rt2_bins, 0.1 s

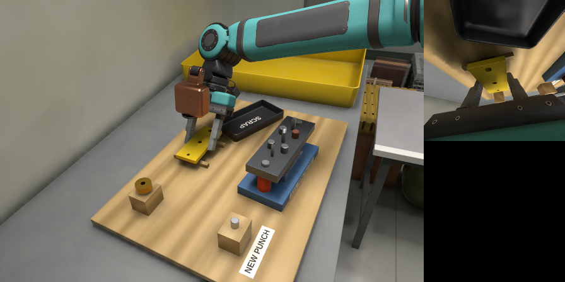R 866 96 49, -4 57 -82, -100 -7 0, 52. Camera 511 548 480, 46 -65 -60, -84 -54 -6

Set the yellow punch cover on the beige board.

0 128 128 128 128 128 128 147
